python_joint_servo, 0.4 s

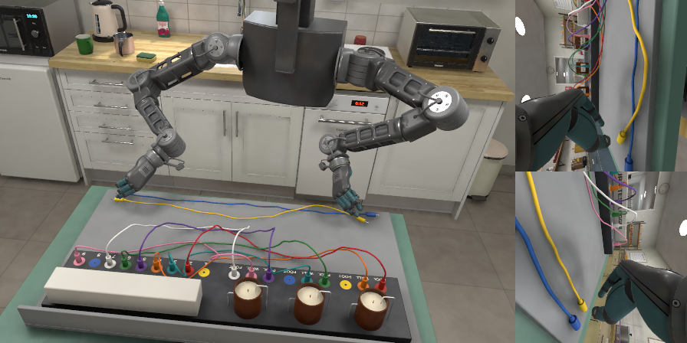R joints 22 62 -46 118 -5 -80 29, 517 -413 58, 16 -76 -63, 99 16 5, 10, tips 15 29 124, 16 65 126, 7 43 74, -10 40 66. L joints 98 51 -147 143 6 -106 79, 365 314 59, 23 75 -62, -97 24 -7, 10, tips 15 -29 125, 15 -64 126, 6 -44 74, -10 -40 66. Torso joints 492. Base. Camera 1387 269 899, -78 -21 -59, -28 96 3
right.servo_j([0.387, 1.086, -0.810, 2.068, -0.083, -1.400, 0.507])
right.gripper.move(0.010)
right.move_thumb(0.015, 0.029, 0.124)
right.move_index(0.016, 0.065, 0.126)
right.move_middle(0.007, 0.043, 0.074)
right.move_ring(-0.010, 0.040, 0.066)
left.servo_j([1.704, 0.882, -2.560, 2.497, 0.097, -1.851, 1.383])
left.gripper.move(0.010)
left.move_thumb(0.015, -0.029, 0.125)
left.move_index(0.015, -0.064, 0.126)
left.move_middle(0.006, -0.044, 0.074)
left.move_ring(-0.010, -0.040, 0.066)
torso.move(0.492)
base.move(0.000, 0.000, 0.000)

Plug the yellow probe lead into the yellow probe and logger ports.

right.servo_j([0.386, 1.095, -0.858, 2.062, -0.131, -1.388, 0.446])
right.move_thumb(0.015, 0.030, 0.124)
right.move_index(0.015, 0.065, 0.126)
right.move_ring(-0.010, 0.040, 0.065)
left.servo_j([1.619, 0.939, -2.546, 2.490, -0.023, -1.845, 1.221])
left.move_thumb(0.015, -0.030, 0.125)
left.move_index(0.015, -0.063, 0.125)
left.move_middle(0.006, -0.044, 0.073)
torso.move(0.494)
